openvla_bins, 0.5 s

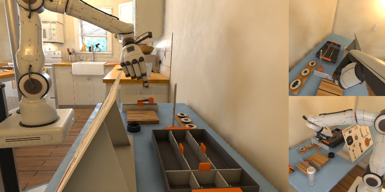R 6 -61 830, 31 92 24, 0 25 -97, 0, tips 21 55 176, 23 76 178, 9 63 90, -15 60 80, -31 59 72. Camera 332, 2 -97 -24

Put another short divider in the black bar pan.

156 64 64 128 129 128 0 128 128 128 128 128 128 128 128 128 128 128 128 128 128 128
